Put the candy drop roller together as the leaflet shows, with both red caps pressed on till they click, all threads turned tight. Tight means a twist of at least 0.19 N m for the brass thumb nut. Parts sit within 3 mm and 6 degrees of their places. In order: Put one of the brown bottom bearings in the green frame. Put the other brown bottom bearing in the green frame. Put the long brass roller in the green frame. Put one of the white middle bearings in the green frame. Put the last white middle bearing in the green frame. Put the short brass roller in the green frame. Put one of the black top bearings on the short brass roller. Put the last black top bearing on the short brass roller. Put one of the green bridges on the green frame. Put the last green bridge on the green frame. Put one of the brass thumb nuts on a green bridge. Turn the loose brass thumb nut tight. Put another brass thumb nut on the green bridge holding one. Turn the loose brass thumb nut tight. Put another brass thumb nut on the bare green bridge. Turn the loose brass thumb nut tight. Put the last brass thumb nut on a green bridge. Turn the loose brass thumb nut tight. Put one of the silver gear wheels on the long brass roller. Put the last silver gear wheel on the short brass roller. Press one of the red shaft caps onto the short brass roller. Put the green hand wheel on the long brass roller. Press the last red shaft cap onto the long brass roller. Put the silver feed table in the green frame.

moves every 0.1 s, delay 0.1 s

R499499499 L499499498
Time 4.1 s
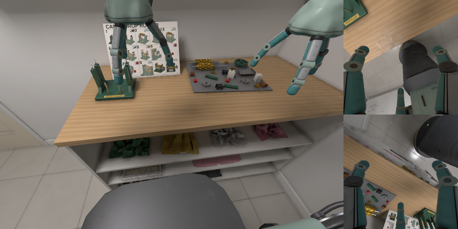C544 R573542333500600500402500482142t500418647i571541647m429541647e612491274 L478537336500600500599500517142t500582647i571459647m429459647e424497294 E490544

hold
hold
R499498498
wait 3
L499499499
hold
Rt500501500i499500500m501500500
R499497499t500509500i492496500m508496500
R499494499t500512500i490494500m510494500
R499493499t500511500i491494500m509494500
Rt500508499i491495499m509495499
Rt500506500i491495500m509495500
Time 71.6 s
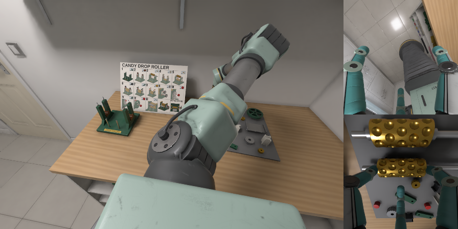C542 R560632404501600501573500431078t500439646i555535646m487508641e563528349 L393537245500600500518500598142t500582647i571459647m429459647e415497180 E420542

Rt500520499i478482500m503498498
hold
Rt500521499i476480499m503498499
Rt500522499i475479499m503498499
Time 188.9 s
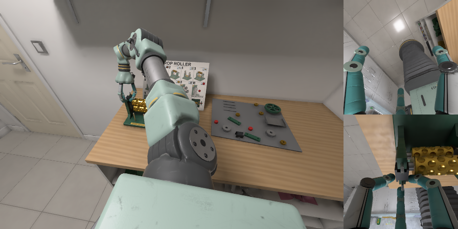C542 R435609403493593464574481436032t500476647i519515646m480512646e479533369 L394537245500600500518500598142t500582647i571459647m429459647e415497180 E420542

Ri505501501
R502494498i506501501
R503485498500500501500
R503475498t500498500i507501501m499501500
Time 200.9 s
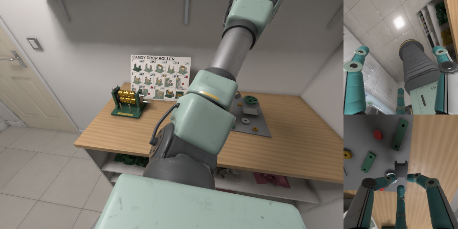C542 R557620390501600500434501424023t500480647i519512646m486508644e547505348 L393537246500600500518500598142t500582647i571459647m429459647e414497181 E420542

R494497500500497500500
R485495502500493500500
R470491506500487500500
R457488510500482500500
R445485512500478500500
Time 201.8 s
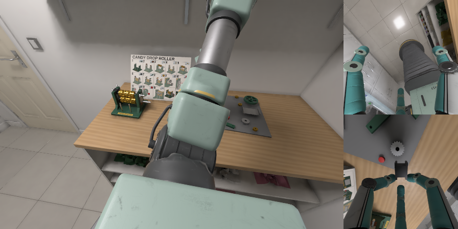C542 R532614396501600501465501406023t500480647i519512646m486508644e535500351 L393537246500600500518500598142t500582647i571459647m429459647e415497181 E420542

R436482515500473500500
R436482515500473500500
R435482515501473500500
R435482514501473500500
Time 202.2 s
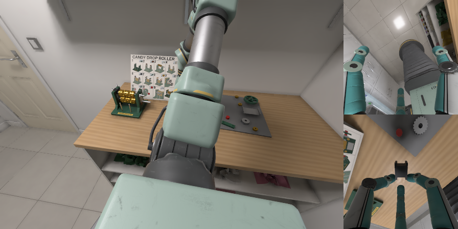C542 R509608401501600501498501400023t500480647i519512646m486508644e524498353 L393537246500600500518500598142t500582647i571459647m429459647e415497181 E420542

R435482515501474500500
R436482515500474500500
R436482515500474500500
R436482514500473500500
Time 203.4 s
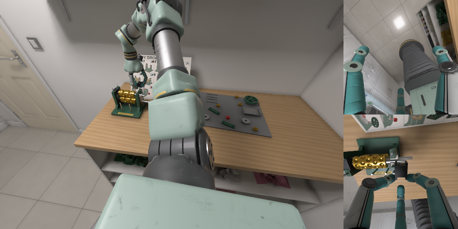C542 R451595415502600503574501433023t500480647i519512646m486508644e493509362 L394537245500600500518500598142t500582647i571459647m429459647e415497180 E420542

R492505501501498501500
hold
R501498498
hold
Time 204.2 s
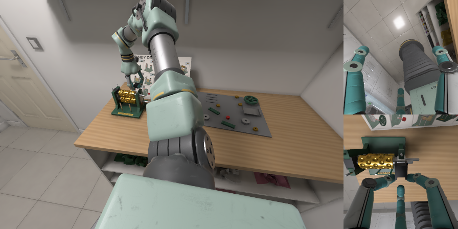C542 R447597416501600504576502435023t500480647i519512646m486508644e489512363 L394537245500600500518500598142t500582647i571459647m429459647e415497180 E420542

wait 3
R501497498
hold
hold
R502504499498501501500
R503511499496502502500
R503517499
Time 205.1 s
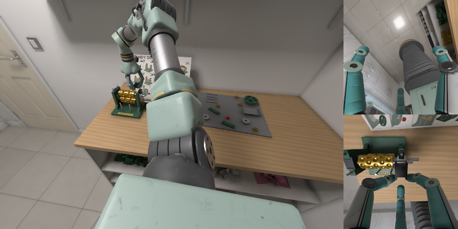C542 R447597416501600504576502435023t500480647i519512646m486508644e489512363 L394537245500600500518500598142t500582647i571459647m429459647e415497180 E420542

R502518500
R501513499
hold
hold
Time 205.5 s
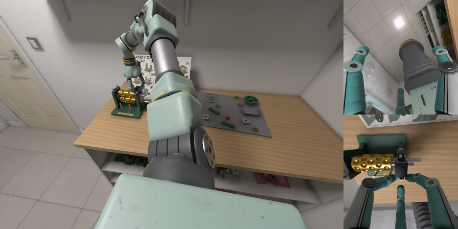C542 R447603416500600500575500434023t500480647i519512646m486508644e489516365 L394537245500600500518500598142t500582647i571459647m429459647e415497180 E420542

hold
hold
hold
hold
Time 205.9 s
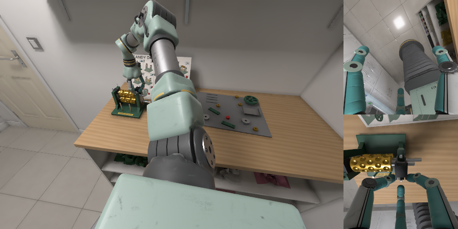C542 R447604416500600500575500434023t500480647i519512646m486508644e490517366 L394537245500600500518500598142t500582647i571459647m429459647e415497180 E420542

R501501499
R501504499
R501507498500499499500
R501508498
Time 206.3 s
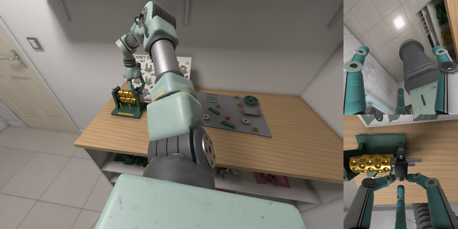C542 R447605417500600500575500434023t500480647i519512646m486508644e489517366 L394537245500600500518500598142t500582647i571459647m429459647e415497180 E420542

hold
hold
hold
R502499498
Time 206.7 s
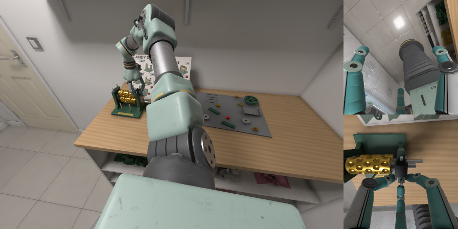C542 R447607416501600500575500434023t500480647i519512646m486508644e489519366 L394537245500600500518500598142t500582647i571459647m429459647e415497180 E420542

hold
hold
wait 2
R501497499t500503499i497496498m499500501
Rm498501501
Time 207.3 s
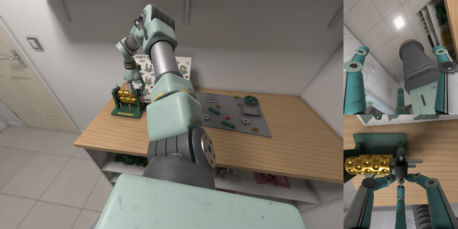C542 R447607416501600500575500434023t500480647i519512646m486508644e489519366 L394537245500600500518500598142t500582647i571459647m429459647e415497180 E420542

Rt500502499i498497499
R501498498
hold
hold
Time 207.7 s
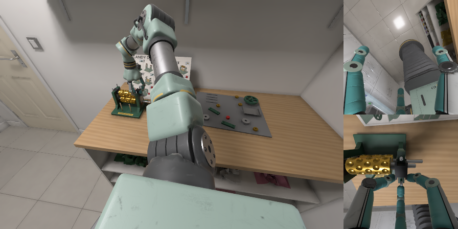C542 R447607417501600500575500434025t500479647i519512646m484509645e488519366 L394537245500600500518500598142t500582647i571459647m429459647e415497180 E420542

R503500498t500502500m499501501
R504502498
R504504498
R503505498
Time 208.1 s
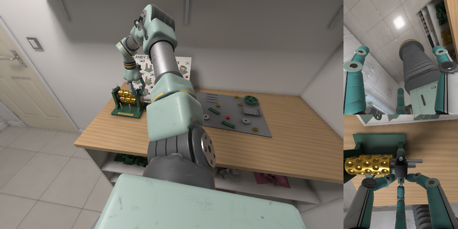C542 R447607417501600500575500434026t500479647i520512647m484510646e489519366 L394537245500600500518500598142t500582647i571459647m429459647e415497180 E420542

R503507498i498498499
R502507498
R502505498
hold
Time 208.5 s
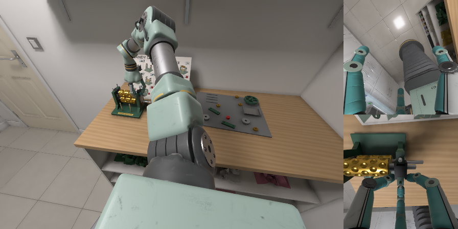C542 R448610417501600500576500435026t500478647i519511646m484510646e489520367 L394537245500600500518500598142t500582647i571459647m429459647e415497180 E420542

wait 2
Rt500502499i499499500
Rt500501500i500501500
Rt500498500i501501500m499501500
Rt500497500i503501500m497502500
Rt500495500i504502500m496502500
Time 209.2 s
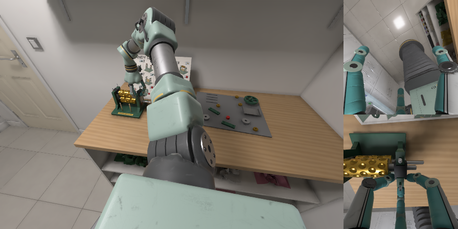C542 R448611417500600500576500434027t500478647i520512647m483510646e489520367 L394537245500600500518500598142t500582647i571459647m429459647e415497180 E420542

Rt500495500m496502500
Rt500495500i501501500
Rt500495501
R501491499t500494501
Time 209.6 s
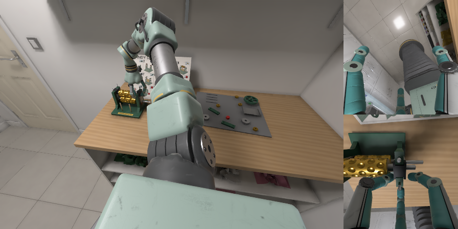C542 R448611416501600500576500434034t500476646i523513647m479512646e489520367 L394537246500600500518500598142t500582647i571459647m429459647e415497181 E420542

R501479499
R500468499t500489501i504502500m495503500
R500461499
R501466498t500498500
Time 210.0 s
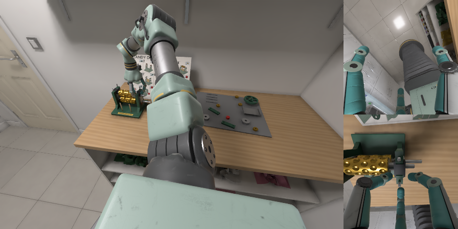C542 R448607416501600500575500434040t500469647i523514647m478513646e489518366 L394537246500600500518500598142t500582647i571459647m429459647e415497180 E420542

Rt500503499m497501500
R502489498
hold
Rt500501500
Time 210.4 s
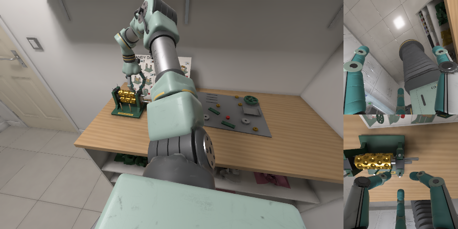C542 R448598417501600500576500434046t500468647i527515647m473515646e490514365 L394537245500600500518500598142t500582647i571459647m429459647e415497181 E420542

hold
R502497498
R510492497501498500500
R521487498501495500500
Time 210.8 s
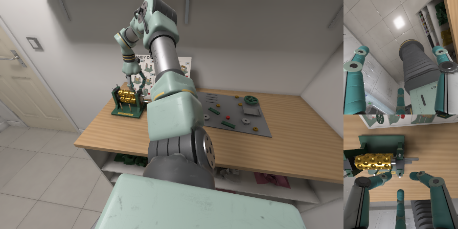C542 R448598416501600500575500434046t500469647i527516647m473515646e490514364 L394537245500600500518500598142t500582647i571459647m429459647e415497180 E420542

R540490498501488500500
R556499499500481500500
R568509498499476500500
R571514499499475500500
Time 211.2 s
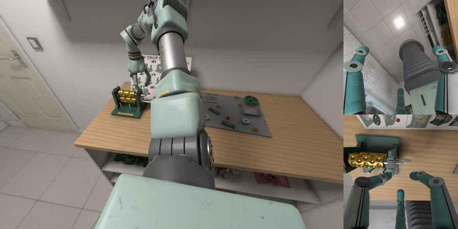C542 R458596417500600501582500442046t500469647i527516647m473515646e499511364 L394537245501600500518500598142t500582647i571459647m429459647e416497180 E420542

R571515498499475500500e547501498
R571515498500475500500
R571515498500475500500
R571514498500476500500
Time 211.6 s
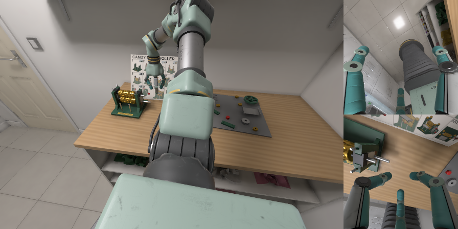C542 R480601417499600500595501468046t500469647i527516647m473515646e516511363 L394537245500600500518500598142t500582647i571459647m429459647e415497180 E420542

R571515498500476499500
R572515499500476499500
R572515499500475499500
R572515499500475500500
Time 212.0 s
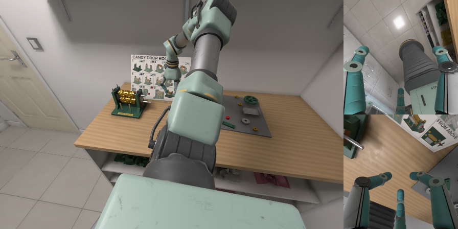C542 R505607417499600500600501498046t500469647i527516647m473515646e533513360 L394537245501600500518500598142t500582647i571459647m429459647e415497180 E420542

R571515499500476500500
R571515499500476500500
R571515498500476499500
R571515498500475499500
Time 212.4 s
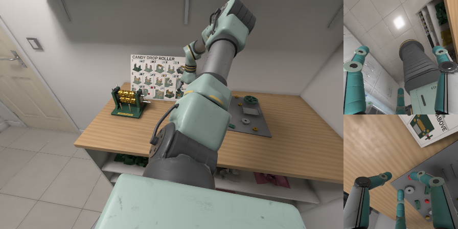C542 R525612417499600500598501521046t500469647i527516647m473515646e542516358 L393537245500600500518500598142t500582647i571459647m429459647e415497180 E420542

R571515498500475499500
R571515499500475500500
R570517499500474500500
R567519499500474500500
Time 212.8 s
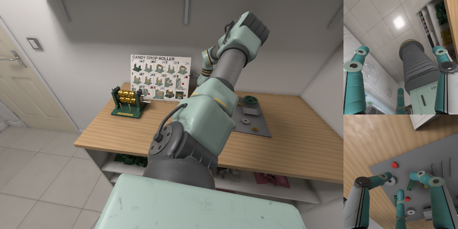C542 R548617417499600500588501547046t500469647i527516647m473515646e552523356 L393537245500600500518500598142t500582647i571459647m429459647e414497180 E420542

R553523499500480499500
R537524499500488499500
R520518499
hold
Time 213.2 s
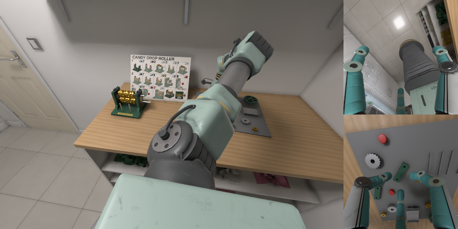C542 R566624417499600499575501566046t500469647i527516647m473515646e558534355 L393537245500600500518500598142t500582647i571459647m429459647e414497181 E420542

hold
R501498498501500500500
hold
hold
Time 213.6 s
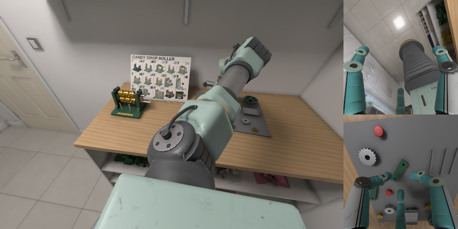C542 R568627417499600499574501567046t500469647i527516647m473515646e559536355 L393537245500600500518500598142t500582647i571459647m429459647e414497180 E420542

hold
hold
R500499499
hold
hold
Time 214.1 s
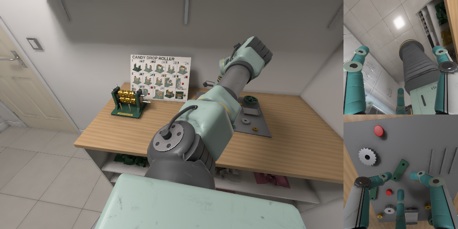C542 R568627417499600500574501567046t500469647i527516647m473515646e559536355 L393537245500600500518500598142t500582647i571459647m429459647e414497181 E420542

hold
hold
R501499499
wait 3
R501509499
R501519499500499499500
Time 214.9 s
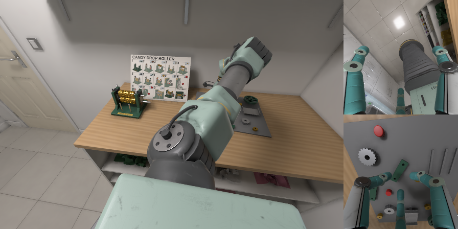C542 R568627417499600500574501567046t500469647i527516647m473515646e559536355 L393537245500600500518500598142t500582647i571459647m429459647e414497181 E420542

R501527499
R501528499
R501526499
R501522499
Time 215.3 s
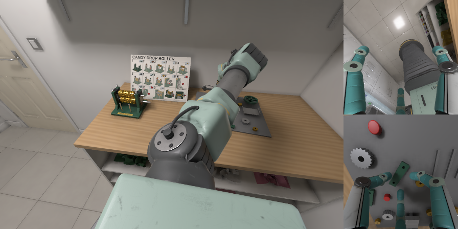C542 R568634418500600500573500568046t500469647i527516647m473515646e558541357 L393537245500600500518500598142t500582647i571459647m429459647e414497181 E420542

R501514498 L501499498
hold
hold
R501502498t500504500i497498500m503499500
